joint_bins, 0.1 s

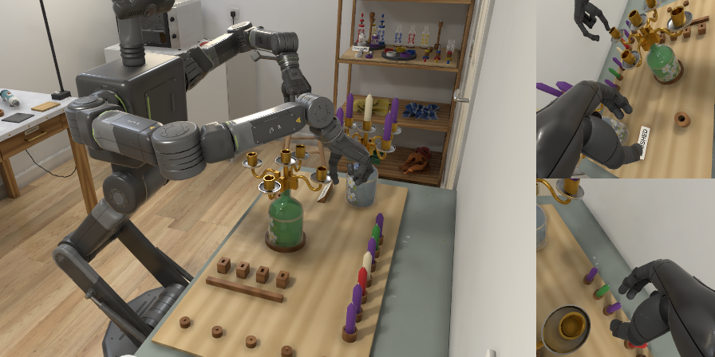R joints 95 22 -84 70 82 -63 22, 621 -44 1022, -8 6 -100, 88 48 -4, 38, tips 15 20 124, 23 73 126, 6 73 125, -10 40 64, -21 39 57. L joints 136 78 -120 124 108 -59 -7, 378 257 1056, 0 0 -100, -64 77 0, 45, tips 15 -16 124, 24 -76 125, 6 -77 125, -10 -40 66, -22 -39 59. Torso joints 289. Base. Camera 805 -1046 1571, -32 82 -48, 93 36 -2

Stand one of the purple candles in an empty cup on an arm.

119 120 130 107 127 137 123 102 128 128 128 128 128 128 128 128 128 128 128 128 129 128 129 128 128 128 128 128 128 128 119 128 128 128 128 128 128 128 128 128 128 128 128 128 128 128 128 128 128 128
